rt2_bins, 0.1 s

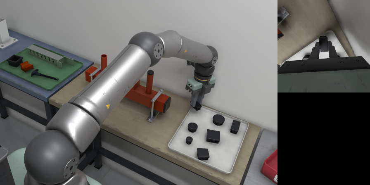R 725 -116 58, 0 0 -100, 88 -47 0, 24. Base. Camera -268 -363 882, 69 36 -63, 50 -86 6

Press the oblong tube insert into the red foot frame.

0 126 141 139 128 128 113 227 128 128 128
